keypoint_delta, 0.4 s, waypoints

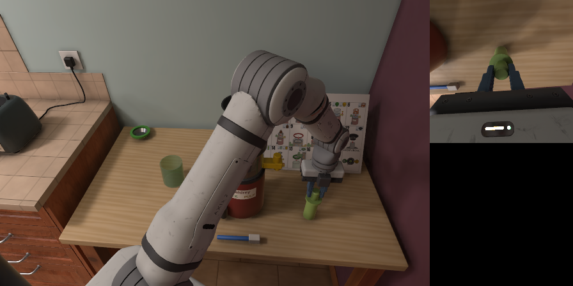R 286 696 576, 0 100 0, 99 0 -10, 26. Base. Camera 816, -2 64 77, 100 4 0

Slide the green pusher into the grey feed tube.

R499435500507501499495501500 B500500500
